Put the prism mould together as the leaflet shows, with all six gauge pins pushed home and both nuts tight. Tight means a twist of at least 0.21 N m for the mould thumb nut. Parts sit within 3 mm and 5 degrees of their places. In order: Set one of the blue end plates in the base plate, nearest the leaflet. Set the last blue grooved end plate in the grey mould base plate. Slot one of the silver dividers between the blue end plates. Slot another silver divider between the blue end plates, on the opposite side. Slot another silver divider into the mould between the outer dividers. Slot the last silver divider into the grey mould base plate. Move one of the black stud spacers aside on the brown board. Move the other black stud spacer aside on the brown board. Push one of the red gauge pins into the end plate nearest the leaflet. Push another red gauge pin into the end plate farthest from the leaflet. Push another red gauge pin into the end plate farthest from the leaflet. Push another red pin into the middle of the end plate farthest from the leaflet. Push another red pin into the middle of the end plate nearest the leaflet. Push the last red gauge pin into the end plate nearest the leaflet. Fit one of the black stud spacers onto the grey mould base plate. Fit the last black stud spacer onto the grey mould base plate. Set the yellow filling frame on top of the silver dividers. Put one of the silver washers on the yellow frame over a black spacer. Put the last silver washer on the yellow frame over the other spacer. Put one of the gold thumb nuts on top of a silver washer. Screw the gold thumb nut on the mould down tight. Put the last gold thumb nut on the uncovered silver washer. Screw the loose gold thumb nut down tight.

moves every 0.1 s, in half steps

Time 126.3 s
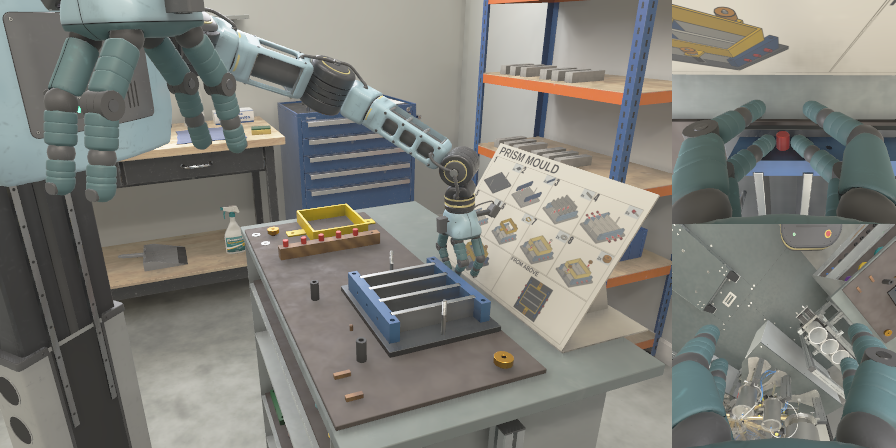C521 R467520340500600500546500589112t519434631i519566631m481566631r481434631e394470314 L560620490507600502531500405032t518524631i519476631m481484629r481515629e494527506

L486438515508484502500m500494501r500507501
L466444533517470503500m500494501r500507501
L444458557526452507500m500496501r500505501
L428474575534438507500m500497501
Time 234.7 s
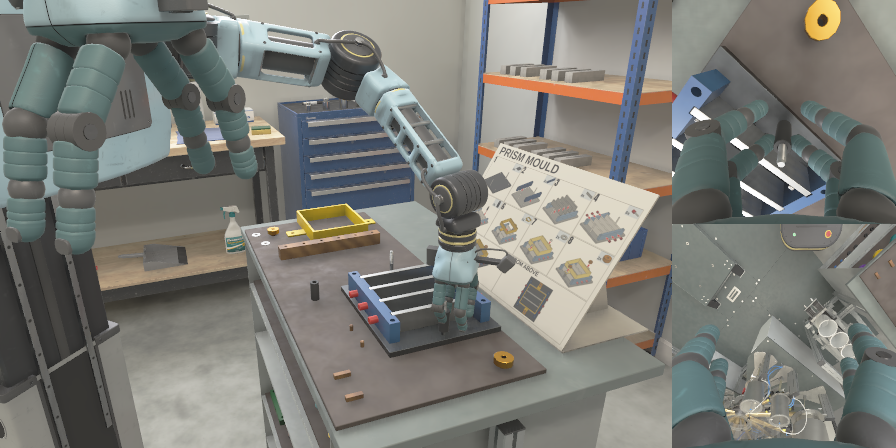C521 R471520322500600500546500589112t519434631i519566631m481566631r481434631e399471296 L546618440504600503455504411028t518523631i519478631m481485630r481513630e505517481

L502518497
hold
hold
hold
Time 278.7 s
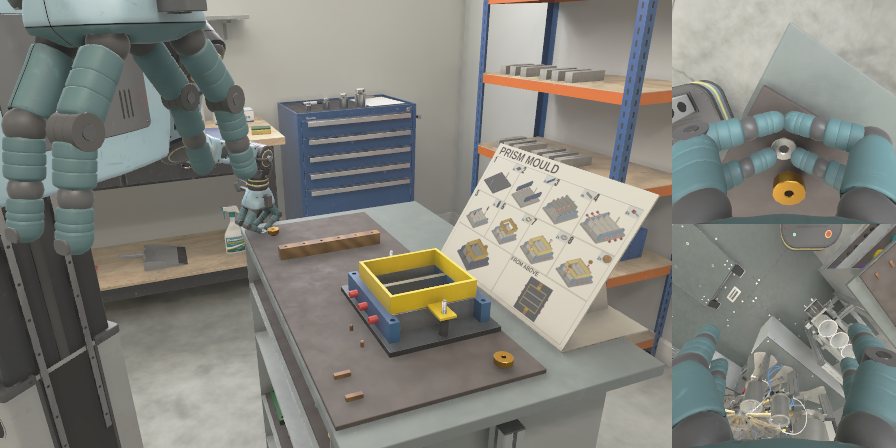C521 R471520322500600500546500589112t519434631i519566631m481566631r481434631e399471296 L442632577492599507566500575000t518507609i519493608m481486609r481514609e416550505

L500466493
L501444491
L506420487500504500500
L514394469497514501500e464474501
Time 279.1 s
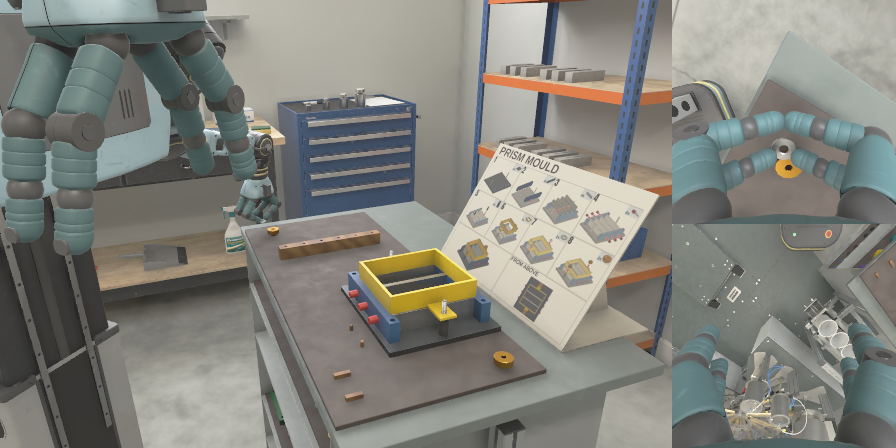C521 R471520322500600500546500589112t519434631i519566631m481566631r481434631e399471296 L442623577492599508567499575000t518507609i519493608m481486609r481514609e412547505

L528382442494530501500e461484488
L544394410493548503500e463498472
L557420380492564502500e466502467
L567454360489574503500e469502469
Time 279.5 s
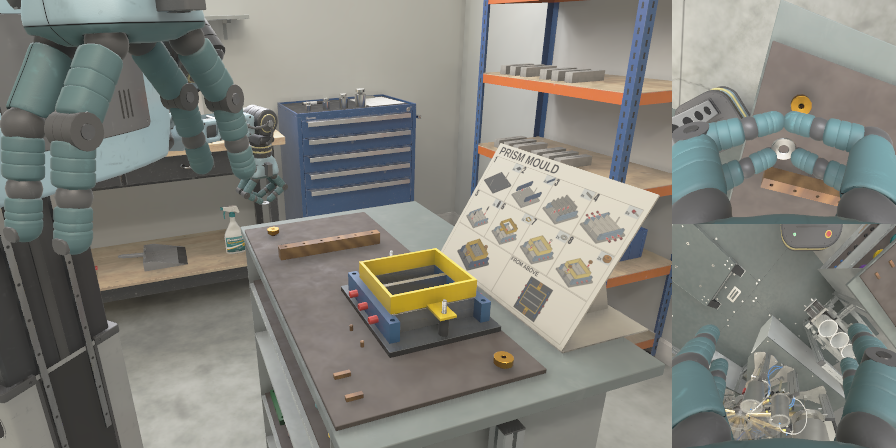C521 R471520322500600500546500589112t519434631i519566631m481566631r481434631e399471296 L447608566493599508581501559000t518507609i519493608m481486609r481514609e404546500

L573480350489580503500e475500475
L575496344487582502500e484502481
L576502342487584502500e495520474
L577502341488584500500e503524476
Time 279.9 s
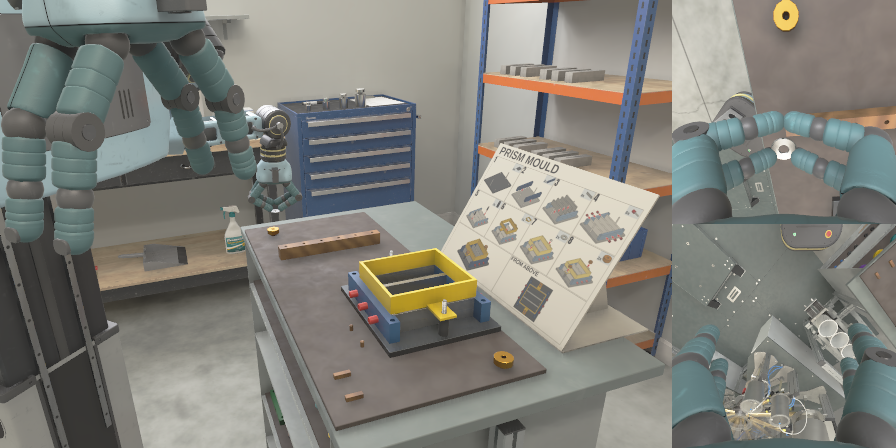C521 R471520322500600500546500589112t519434631i519566631m481566631r481434631e399471296 L460605540495600505599505514000t518507609i519493608m481486609r481514609e399547494

L579502342488586500500e508520486
L578502343488586500500e513510501
L578502343491586499500
L578504343491584499500
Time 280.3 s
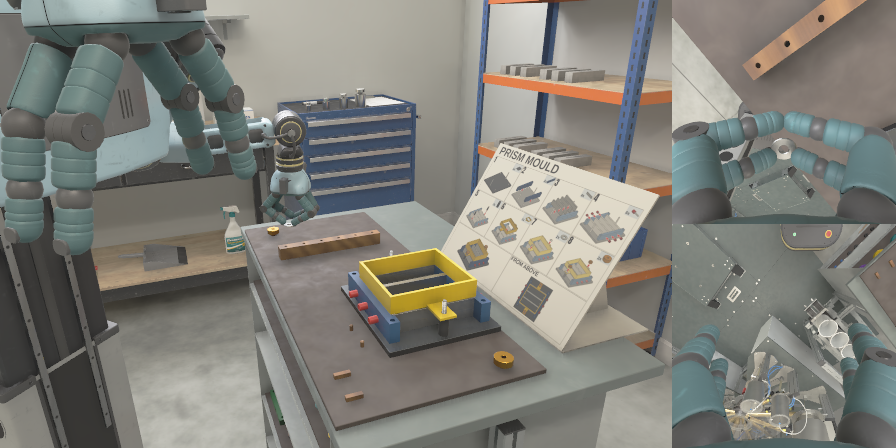C521 R471520322500600500546500589112t519434631i519566631m481566631r481434631e399471296 L472605516496600503595504468000t518507609i519493608m481486609r481514609e401549492

L577504341491584499500
L579502342490584496500
L576502342490584496500
L576502342490584496500
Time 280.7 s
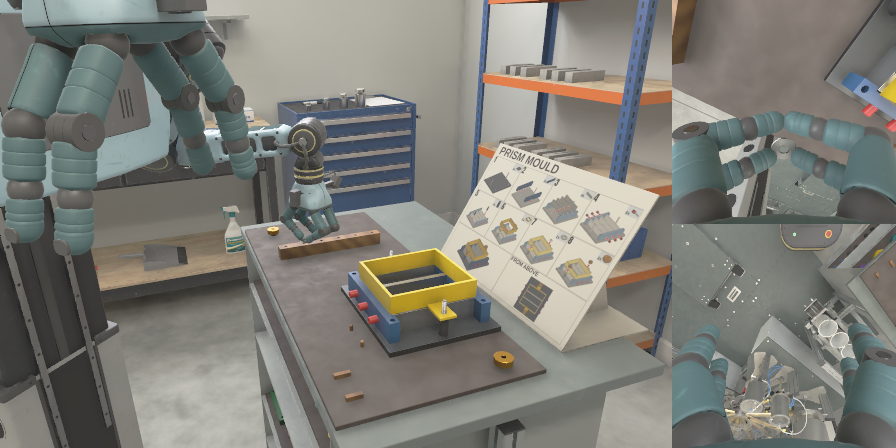C521 R471520322500600500546500589112t519434631i519566631m481566631r481434631e399471296 L484605492498600501571502429000t518507609i519493608m481486609r481514609e409551498

L576502342492586498500
L579502342493586496500e627508550
L579502342494586494500e643504543
L576502342494584494500e648506523
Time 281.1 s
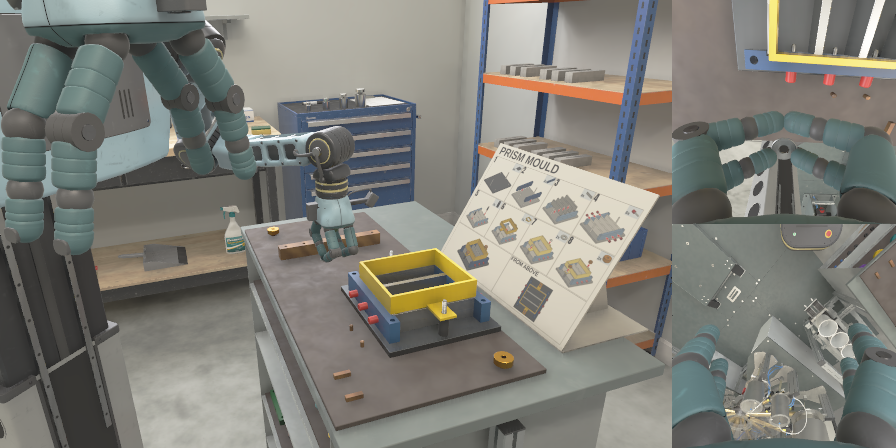C521 R471520322500600500546500589112t519434631i519566631m481566631r481434631e399471296 L497605468500600499531499405000t518507609i519493608m481486609r481514609e430555505

L576504342494584494500e648510497
L579502344494586494500e644508476
L583502349494588494500e637508457
L596502367495592492500e625502445
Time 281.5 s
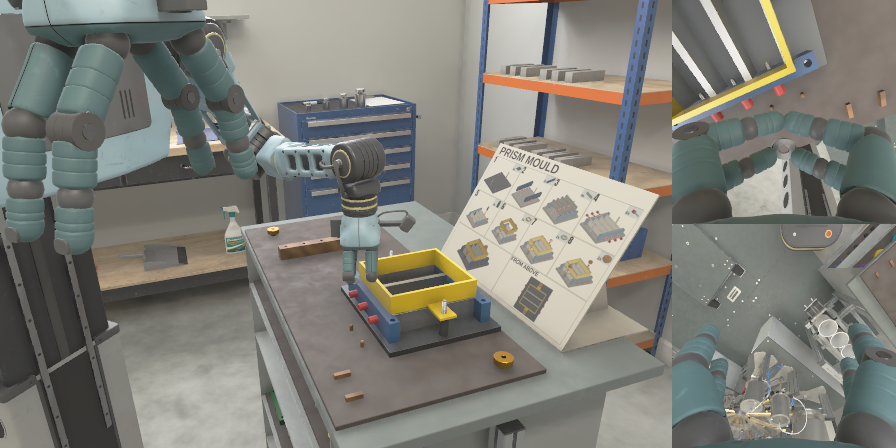C521 R471520322500600500546500589112t519434631i519566631m481566631r481434631e399471296 L509606444502600497485497401000t518507609i519493608m481486609r481514609e456557501

L610502389495596492500e610496443
L629502431495600490500e595478460
L642504472495598490500e582466478
L644510511497592489500e567460494
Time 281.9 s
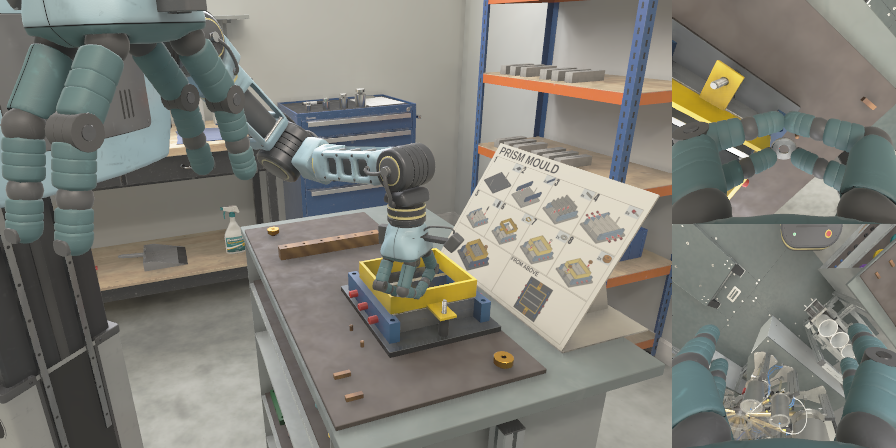C521 R471520322500600500546500589112t519434631i519566631m481566631r481434631e399471296 L528606434503600494436497423000t518507609i519493608m481486609r481514609e474557490

L634520531497580489500e551462501
L602532530498560492500e531474503
L566540522498538492500
L536534510
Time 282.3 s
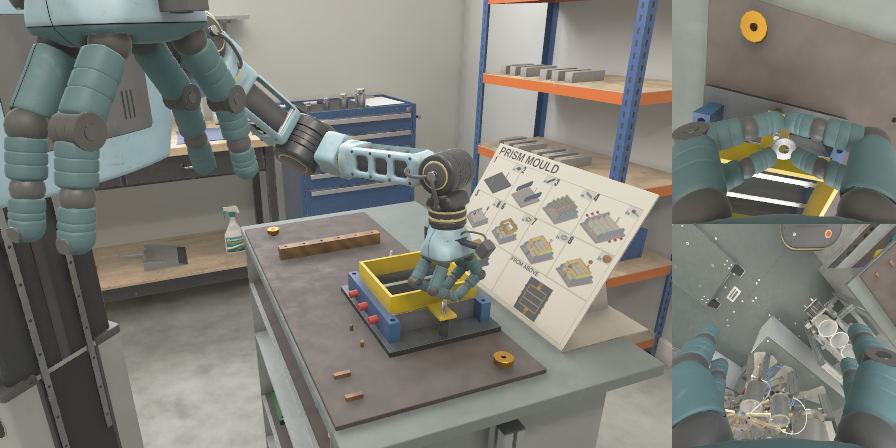C521 R471520322500600500546500589112t519434631i519566631m481566631r481434631e399471296 L543610438504600491415499447000t518507609i519493608m481486609r481514609e482553487

L516522505500508496500
hold
hold
L504504498500500500500
hold
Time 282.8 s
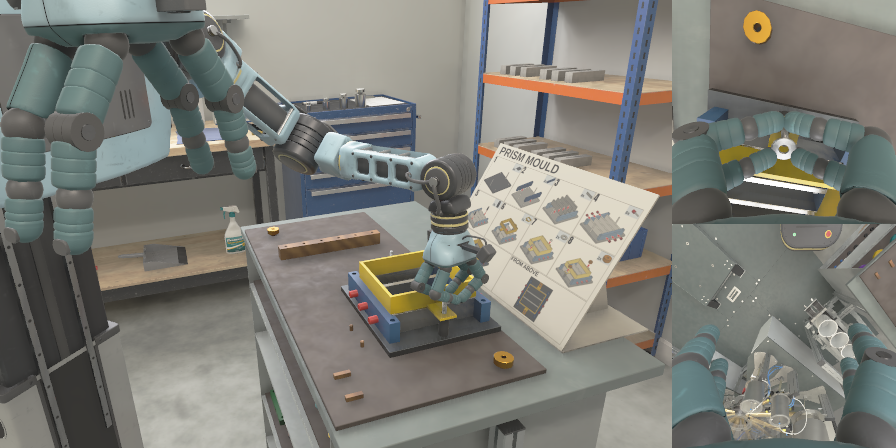C521 R471520322500600500546500589112t519434631i519566631m481566631r481434631e399471296 L545612439506599491414500449000t518507609i519493608m481486609r481514609e483553487

hold
hold
hold
L500506496
L500510496498500499500
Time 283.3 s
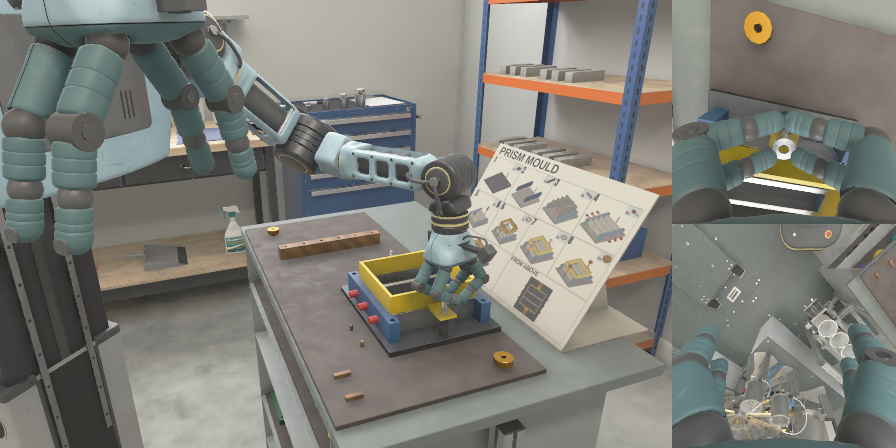C521 R471520322500600500546500589112t519434631i519566631m481566631r481434631e399471296 L545612439506599491414500449000t518507609i519493608m481486609r481514609e483553487

L499514494
L500518496
L500518496498500499500
L500520496
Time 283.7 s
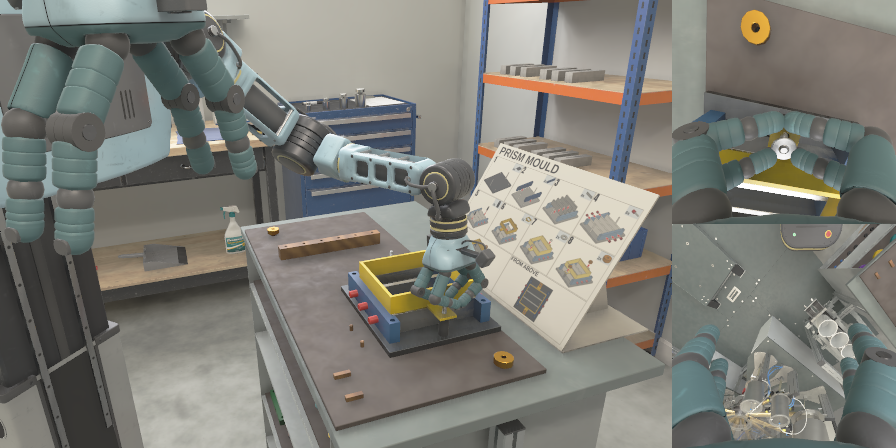C521 R471520322500600500546500589112t519434631i519566631m481566631r481434631e399471296 L544614438506599490414500449000t518507609i519493608m481486609r481514609e482553487

L500518496
L501518498
L501518498
L502520497
